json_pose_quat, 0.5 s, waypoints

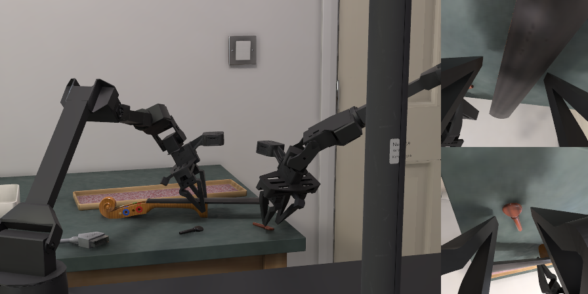R 356 -25 27, 39 30 -87, -46 88 10, 36. L 494 92 34, -14 -44 -89, 96 -27 -1, 66. Camera -1058 425 461, 96 -23 -18, -24 -97 -1
{"right": {"position": [0.356, -0.025, 0.027], "rotation": [0.230, -0.216, 0.943, 0.104], "gripper": 0.036}, "left": {"position": [0.494, 0.092, 0.034], "rotation": [0.136, 0.775, 0.587, -0.192], "gripper": 0.066}}

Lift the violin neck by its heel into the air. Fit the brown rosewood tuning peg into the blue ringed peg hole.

{"right": {"position": [0.360, -0.025, 0.017], "rotation": [0.228, -0.214, 0.944, 0.107]}, "left": {"position": [0.496, 0.087, 0.015], "rotation": [0.140, 0.775, 0.587, -0.188]}}
